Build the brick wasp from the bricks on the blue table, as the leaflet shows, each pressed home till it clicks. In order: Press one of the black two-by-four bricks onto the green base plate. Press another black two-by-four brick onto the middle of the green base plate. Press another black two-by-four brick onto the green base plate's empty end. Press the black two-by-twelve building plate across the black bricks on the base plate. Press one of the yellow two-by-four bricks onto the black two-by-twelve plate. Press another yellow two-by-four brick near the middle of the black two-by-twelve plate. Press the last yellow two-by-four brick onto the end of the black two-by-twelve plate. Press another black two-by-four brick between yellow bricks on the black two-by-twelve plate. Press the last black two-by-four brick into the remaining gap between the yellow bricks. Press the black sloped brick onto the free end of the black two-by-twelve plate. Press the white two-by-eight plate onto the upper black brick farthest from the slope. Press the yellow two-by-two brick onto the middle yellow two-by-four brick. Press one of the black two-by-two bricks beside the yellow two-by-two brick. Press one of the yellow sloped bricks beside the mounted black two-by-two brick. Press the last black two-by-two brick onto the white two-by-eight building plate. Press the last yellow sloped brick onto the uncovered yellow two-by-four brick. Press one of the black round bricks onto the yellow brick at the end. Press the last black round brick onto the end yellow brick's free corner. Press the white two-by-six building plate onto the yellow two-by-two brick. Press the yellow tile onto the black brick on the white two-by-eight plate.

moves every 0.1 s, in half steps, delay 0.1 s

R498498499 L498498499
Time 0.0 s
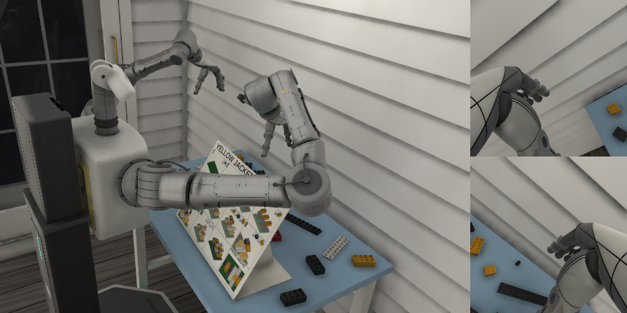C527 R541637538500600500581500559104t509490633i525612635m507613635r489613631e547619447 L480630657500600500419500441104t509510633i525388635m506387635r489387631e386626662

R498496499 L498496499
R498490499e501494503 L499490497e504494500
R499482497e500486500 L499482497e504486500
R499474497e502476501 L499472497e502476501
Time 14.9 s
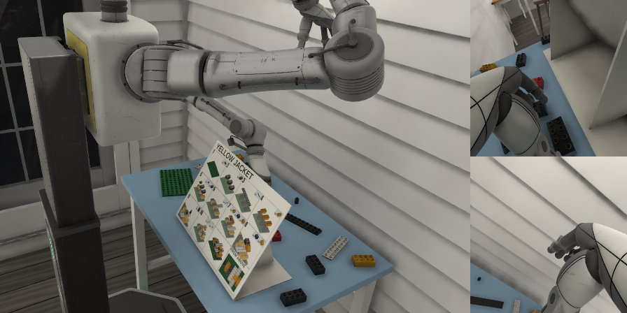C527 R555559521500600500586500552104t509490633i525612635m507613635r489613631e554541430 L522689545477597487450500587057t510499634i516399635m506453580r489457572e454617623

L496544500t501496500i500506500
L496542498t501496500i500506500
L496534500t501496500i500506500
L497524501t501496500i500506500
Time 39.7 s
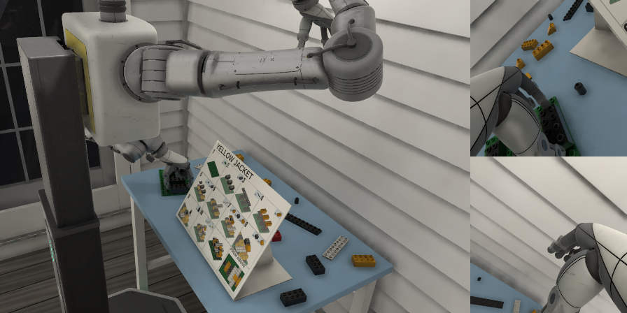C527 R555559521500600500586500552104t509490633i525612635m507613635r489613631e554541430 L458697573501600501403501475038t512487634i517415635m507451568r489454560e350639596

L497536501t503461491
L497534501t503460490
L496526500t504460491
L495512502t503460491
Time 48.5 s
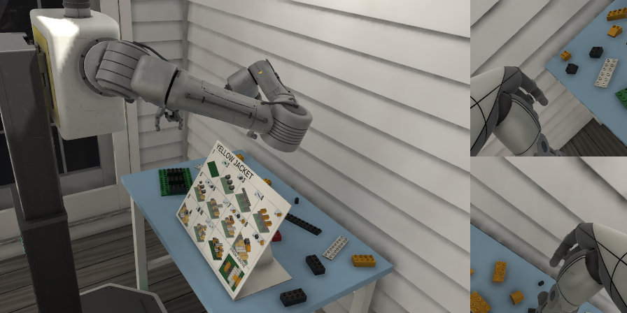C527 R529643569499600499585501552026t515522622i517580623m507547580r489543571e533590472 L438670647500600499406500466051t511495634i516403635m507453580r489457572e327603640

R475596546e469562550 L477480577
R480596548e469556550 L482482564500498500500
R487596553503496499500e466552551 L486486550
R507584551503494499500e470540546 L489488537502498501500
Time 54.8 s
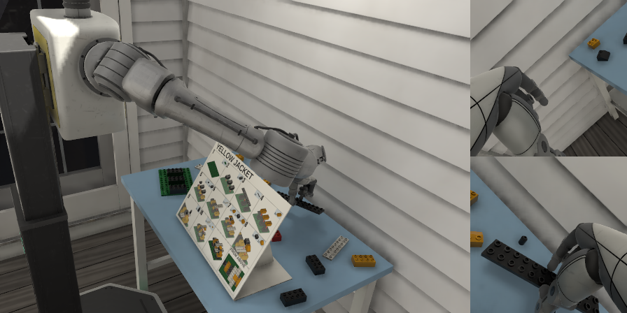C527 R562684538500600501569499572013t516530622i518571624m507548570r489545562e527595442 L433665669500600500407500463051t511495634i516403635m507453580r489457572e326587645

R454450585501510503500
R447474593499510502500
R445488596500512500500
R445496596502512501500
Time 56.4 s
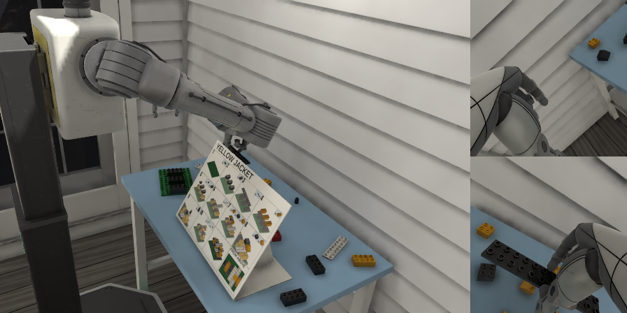C527 R506673597497600507591499542013t516531623i518571624m507548570r489545562e520603504 L432665669500600500407500463051t511495634i516403635m507453580r489457572e326587645

R387498486501512503500e471470575
R387500486499512502500e463480575
R387500486499512502500e453484578
R386504488501512503500e445492577
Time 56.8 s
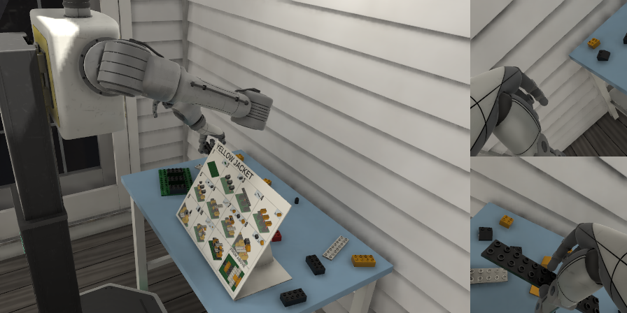C527 R483673595498600509594499534013t516531623i518571624m507548570r489545562e515597518 L432665669500600500407500463051t511495634i516403635m507453580r489457572e326587645

R391514487501512503500e438510566
R401532488500510500500e433538548
R416548489500508500500e432556528
R441560491499506502500e444572501
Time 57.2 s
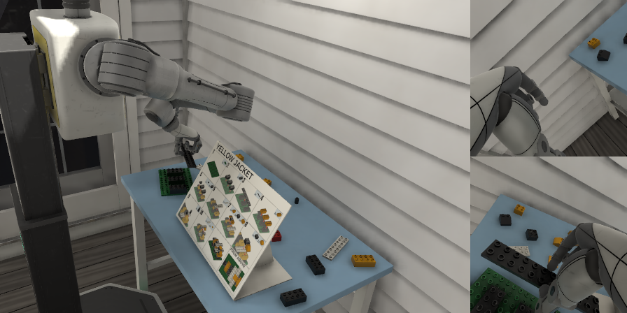C527 R461676593498599511597499526013t516531623i518571624m507548570r489545562e503600531 L432665669500600500407500463051t511495634i516403635m507453580r489457572e326587646

R464564494501506503500e455582477
R485556494e467572469
R495542496e477546478
R501524498
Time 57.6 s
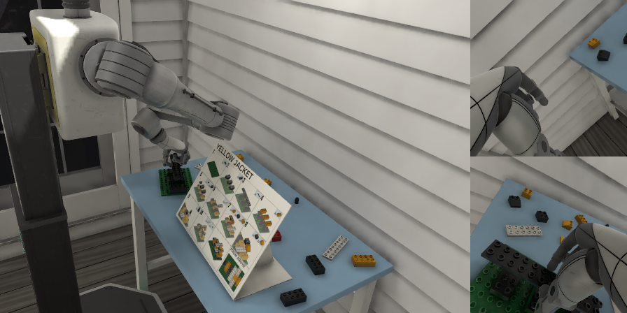C527 R452689592498599511598500522013t516530623i518571624m507548570r489545562e493614529 L432665669500600500407500463051t511495634i516403635m507453580r489457572e326587646

R501512498
hold
hold
hold
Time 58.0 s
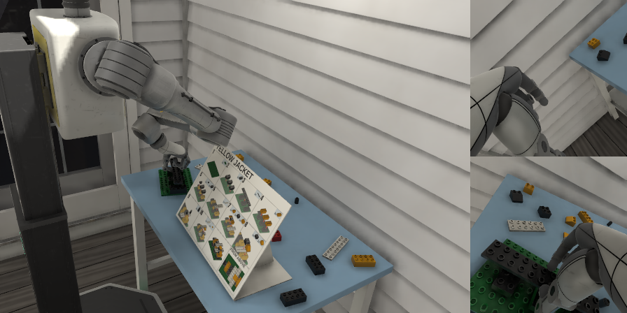C527 R453692592498599511597500522013t516530623i518571624m507548570r489545562e492617527 L432665669500600500407500463051t511495634i516403635m507453580r489457572e326587645

hold
hold
R500498496
hold
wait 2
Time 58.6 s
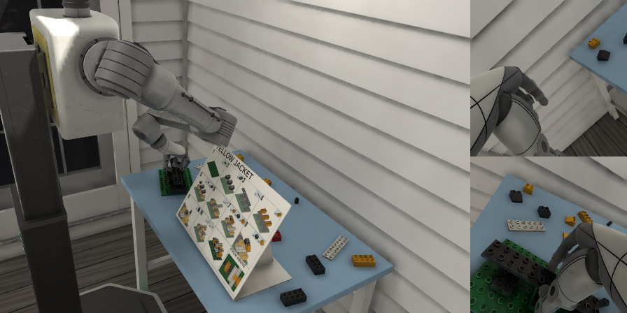C527 R453692592498599511597500522013t516530623i518571624m507548570r489545562e492617527 L432665669500600500407500463051t511495634i516403635m507453580r489457572e326587645

R500506500500502496500
R500514500500502494500
R498518499e485516500
R497516497501500498500e489520491
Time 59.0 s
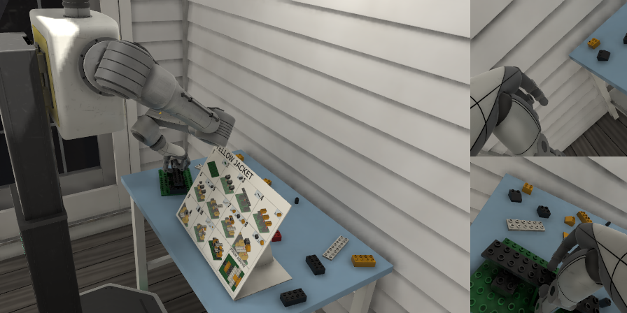C527 R453694592500599511598497521013t516530623i518571624m507548570r489545562e490618528 L432665669500600500407500463051t511495634i516403635m507453580r489457572e326587645

R499512497e489518489
R499506497e492512493
R498502499
R498500499
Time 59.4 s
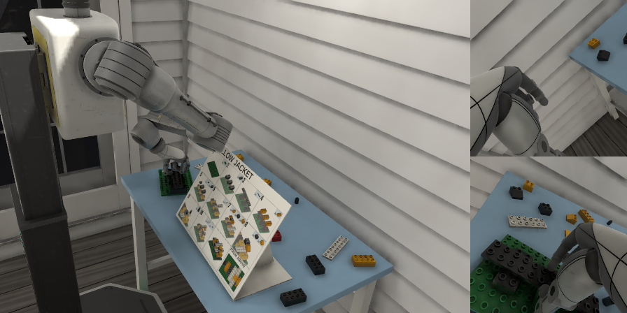C527 R453697592501599511598497521013t516531623i518571624m507548570r489545562e489621526 L432665669500600500407500463051t511495634i516403635m507453580r489457572e326587645

R496500498
R497500497t500506498i500496499m500500499
R499504497
R501508498
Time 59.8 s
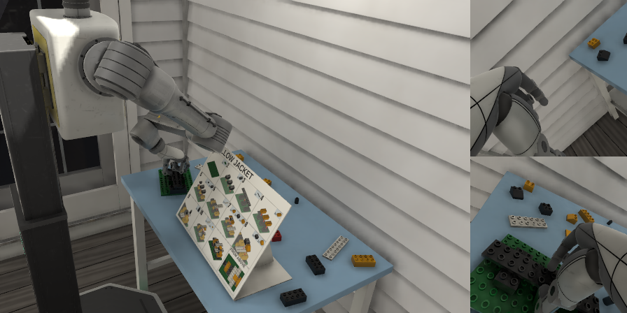C527 R452697592501599511598497522013t516531622i518572624m507548570r489545562e488621526 L432665669500600500407500463051t511495634i516403635m507453580r489457572e326587646

R502510496
R502514496 L499498497
hold
hold
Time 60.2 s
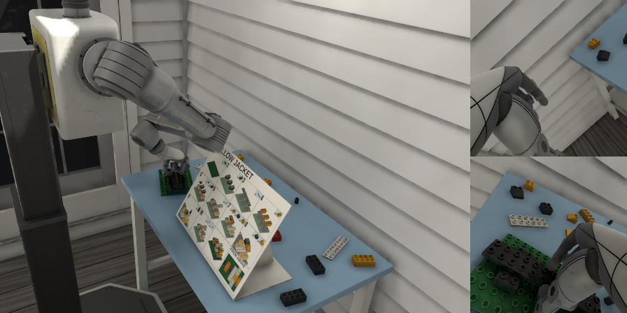C527 R452698592501599511598497522014t516530622i518572623m507548569r489545562e488621526 L432665669500600500407500463051t511495634i516403635m507453580r489457572e326587645

R501508498
R501506498
R502504496
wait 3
R501502498t500503499i500498500
R501496498t500499500i500499500
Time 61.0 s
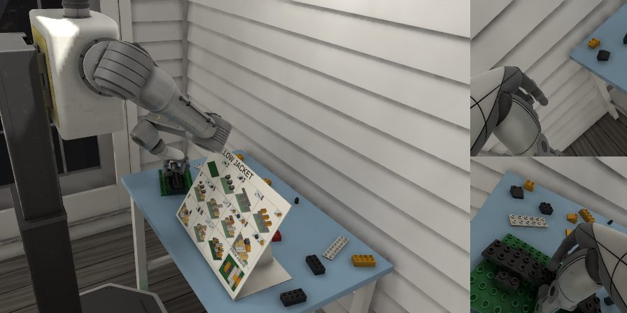C527 R452698592501599511598497522014t516530622i518571623m507548569r489545562e488621526 L432665669500600500407500463051t511495634i516403635m507453580r489457572e326587646

R500486496i500501500
R500476496t500499500
R499478497t500497500i500503500m500500502r500499502
Rt499495500i499505500m500499506r500499505
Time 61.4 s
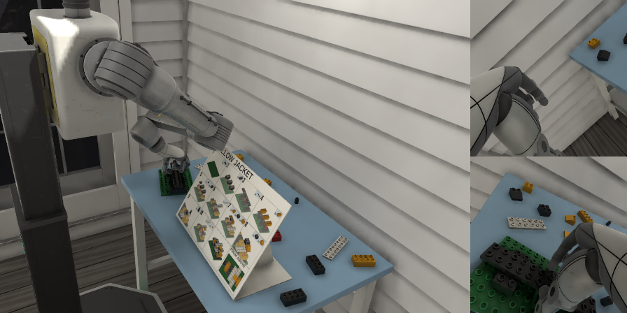C527 R453695592501599511598497522015t516529622i518572623m507548569r489545562e489620526 L432665669500600500407500463051t511495634i516403635m507453580r489457572e326587646

Rt499495500i499505500m500499508r500499506
Rr500499506
Rt500502500i500498500m500500505r500499505
R501500492t501505500i501496500
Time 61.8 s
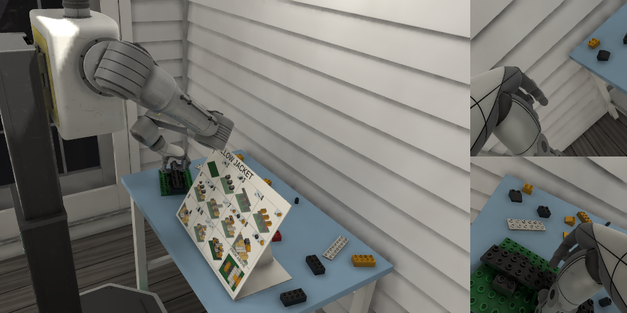C527 R452694592501599511598497521022t515524622i517577623m507547577r489544569e489620527 L432665669500600500407500463051t511495634i516403635m507453580r489457572e326587645

R503500486499500502500i501496500
R504500484t501504500i501496500
R504498484498500504500t501504500i500496500
R502498484t501504500i500496500
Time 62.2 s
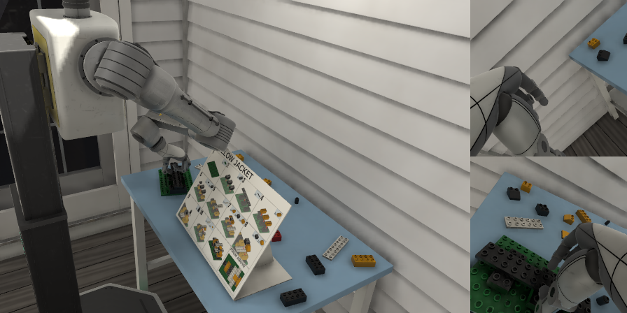C527 R453694590500599511598498522014t516530622i518572623m507547580r489543571e491620525 L432665669500600500407500463051t511495634i516403635m507453580r489457572e326587645

R502500484t501504500i500496500e511490500
R502502490499500502500t500504500i500496500e507490505
R502502496t500504500i500496500
R499502497t501504500i501496500
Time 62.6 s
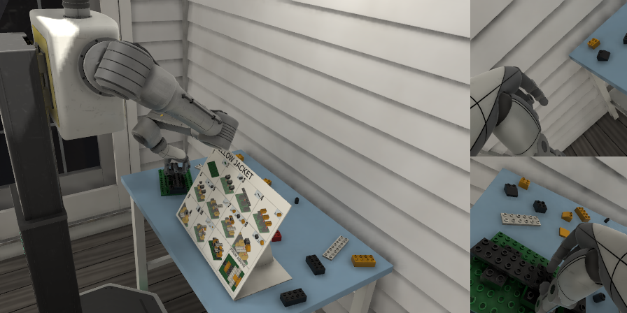C527 R454695588498599510598500522006t517535622i518568623m507547580r489543571e493619525 L432665669500600500407500463051t511495634i516403635m507453580r489457572e326587645

R499502497t501504500i501496500
R499502497t501504500i501496500
R499504497t501504500i500496500
R499506497t501504500i500496500
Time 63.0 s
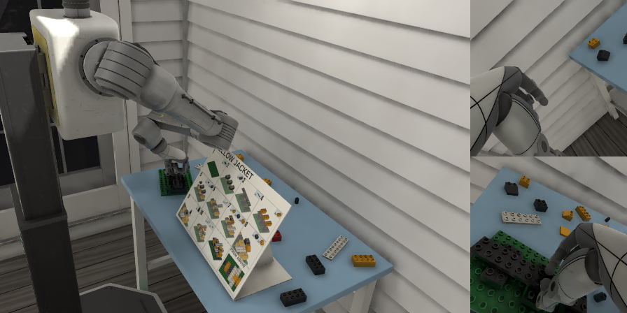C527 R454695588498600510598500522000t518540622i519563624m507547580r489543571e493619525 L432665669500600500407500463051t511495634i516403635m507453580r489457572e326587645

R499512497t501504501i500496501
R499528497i500496501e487522488
R499542497t500503501i500497501e481530483
R502542496500500500500i500498502
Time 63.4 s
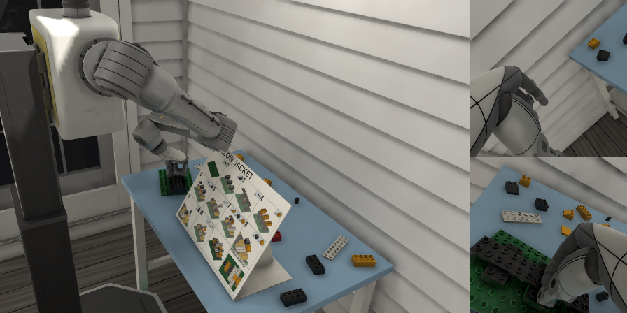C527 R453697588498599510598500521000t519545621i520557622m507547580r489543572e492620524 L432665668500600500407500463051t511495634i516403635m507453580r489457572e326587645

R502534496t500501500i500499500r500500499
R502518496t501510497i502490496m500500497r500500497
R502504496t502519492i504483490e502492512
R502500496t502521491i504481488m500500496r500500497
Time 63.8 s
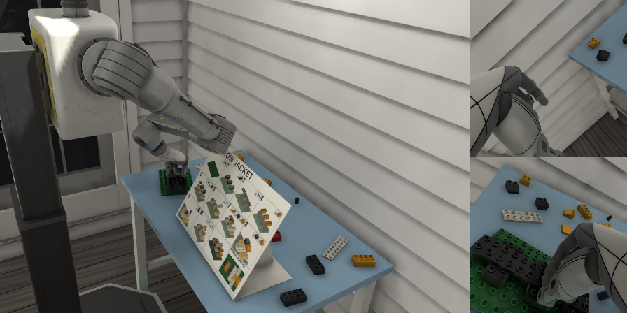C527 R453697588498599511598500521000t519545619i521556621m507547578r489543570e492621523 L432665669500600500407500463051t511495634i516403635m507453580r489457572e326588645

R502500496t502521491i503482488m500500497r500500497
Rt502521491m500500497r500500497
Rt499497503i499501503m500500505r500500504
R501498498t499493503i499506503m500500502 L502498494t500498500i500504500
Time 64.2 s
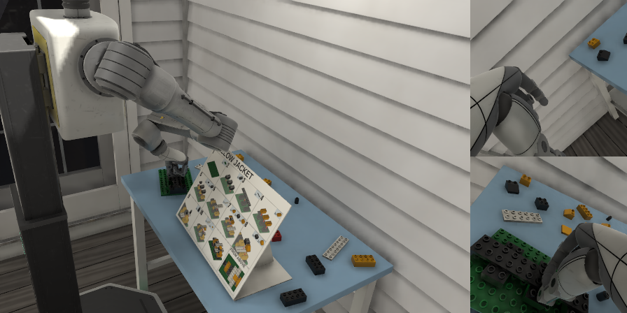C527 R454697588498599510598500522000t519546620i520556621m507547574r489543566e492620524 L432665669500600500407500463051t511495634i516403635m507453580r489457572e326587646

R501492498t498490502i498510502m500500502 L517500485500504500500t501495500i501507500
R501486498t498489501i498512501m500500502 L537502474500506500500t501492500i500507500
R501482498t498488500i498515500e504484510 L557502461500510500500t501495500i500507500
R499480497t498489500i498512500e505480513 L571502449500512500500t501496500
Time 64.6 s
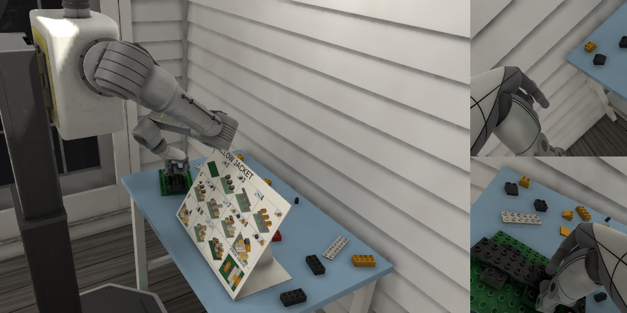C527 R454695588498599510598500521006t517535622i518567624m507547579r489543571e493619525 L437666665500600500406500466041t512489634i516410635m507453580r489457572e328590646

R499480497t498489500i499510500e505482513 L583502441500516500500t500496500
R499476497500498500500t498492500i499506500e508484507 L591504436501520498500
R507454499498492499500e522472505 L596504434501522498500t499502500
R518430499498484499500e540454503 L595504433500522500500t500495500i501507500m500500499r500500499
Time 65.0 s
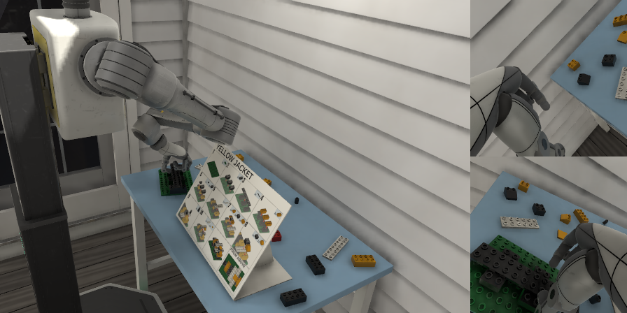C527 R454691588498599510597500523024t515523622i517579624m507547580r489543571e495615527 L455667654500600500402500478035t513485634i516414635m507453580r489457572e341600648

R540422497498478499500e561438495 L595504433500524500500t499502500i500500501m500500501r500499500
R564426498498474499500e573428480 L595504433500526500500t500498500
R585444498496470498500e578428463 L595504433501526498500i500497500m500500501
R598464499496468498500 L595504433501526498500
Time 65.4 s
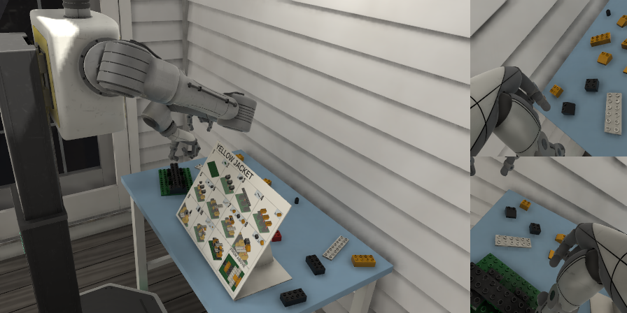C527 R463676588497600508592500538026t515521622i517580624m507547580r489543571e506604525 L475668641499600500400499495035t513485634i516415636m507453581r489456571e360610650

R606482500498466499500 L594506435500526500500r500501500
R608492499498464499500 L594504435500526500500
R610496495498464499500 L594504435499526497500
R608494490497464497500 L594504435499526497500
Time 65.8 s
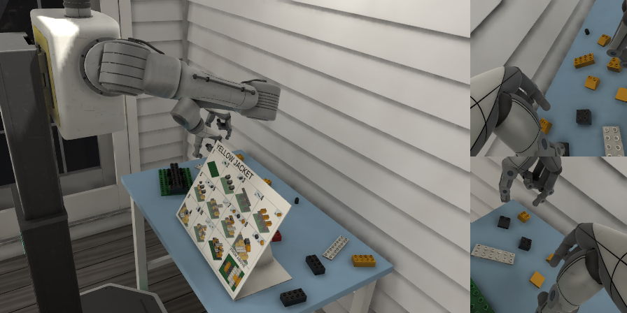C527 R485672589496600505580500560026t515521622i517580624m507547580r489543571e521590514 L494670627499600500401499514034t513484634i516415635m507453581r489457572e381614649

R603490480499462497500 L594504435501526498500
R600486467499462497500 L595502433500526500500
R593480452498464499500 L593502432500526500500
R584474437498464499500 L593502432501524498500
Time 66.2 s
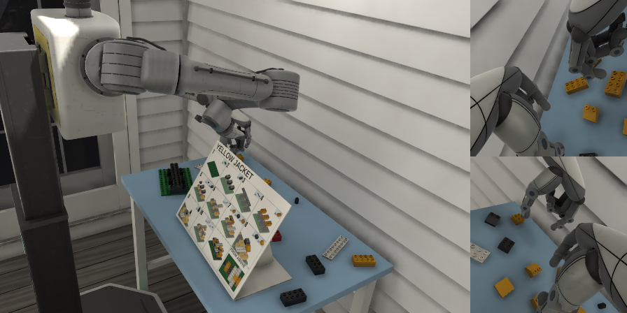C527 R506670584498600502562500579026t515521622i517580624m507547580r489543571e531578500 L514671614499600500405499532034t513484634i516415635m507453581r489457571e403615645

R572468426499466497500 L590504429501522498500
R560466417499466497500 L586504427501522498500
R551468413498470499500 L572514426501520498500
R544472414498474499500 L553530429501518498500
